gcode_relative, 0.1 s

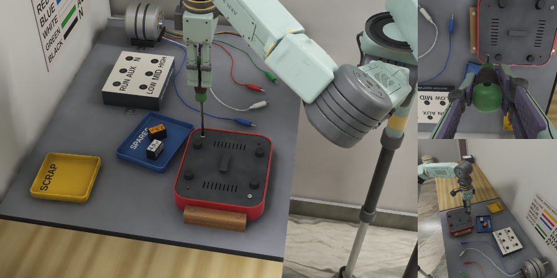R 598 -19 221, 0 0 -100, 24 97 0, 31. Base. Camera 659 885 886, -6 -73 -68, -100 8 0

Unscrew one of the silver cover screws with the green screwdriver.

G91 G1 X0.4 Y0.4 Z0.5 A0.0 B-0.1 C11.7 S0.2
